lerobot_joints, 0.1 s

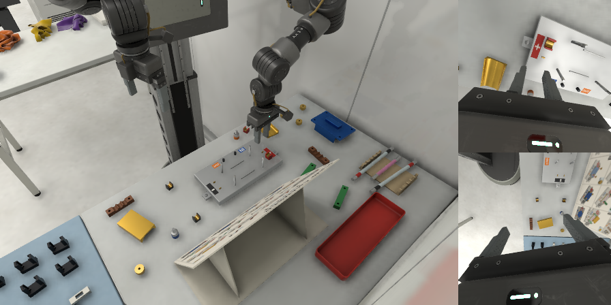R joints 127 32 -116 124 -68 23 -116, 441 -220 353, 0 0 -100, 90 43 0, 110. L joints 84 16 -112 100 -67 -10 9, 467 121 75, 0 -1 -100, 27 -96 1, 34. Torso joints 879. Base. Camera 1077 -318 797, -61 31 -73, 47 88 -2
{"right_j1.pos": 127.4, "right_j2.pos": 31.8, "right_j3.pos": -115.7, "right_j4.pos": 124.1, "right_j5.pos": -68.4, "right_j6.pos": 23.2, "right_j7.pos": -115.6, "right_grip.pos": 100, "left_j1.pos": 83.8, "left_j2.pos": 15.7, "left_j3.pos": -112.0, "left_j4.pos": 99.6, "left_j5.pos": -67.2, "left_j6.pos": -9.9, "left_j7.pos": 8.6, "left_grip.pos": 31, "t1.pos": 879.4, "forward.pos": 0.0, "left.pos": 0.0, "turn_left.pos": 0.0}

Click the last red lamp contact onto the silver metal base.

{"right_j1.pos": 127.3, "right_j2.pos": 31.8, "right_j3.pos": -115.8, "right_j4.pos": 124.1, "right_j5.pos": -68.3, "right_j6.pos": 23.1, "right_j7.pos": -115.6, "right_grip.pos": 100, "left_j1.pos": 82.0, "left_j2.pos": 16.6, "left_j3.pos": -112.9, "left_j4.pos": 109.3, "left_j5.pos": -68.2, "left_j6.pos": -15.6, "left_j7.pos": 21.7, "left_grip.pos": 31, "t1.pos": 880.0, "forward.pos": 0.0, "left.pos": 0.0, "turn_left.pos": 0.0}
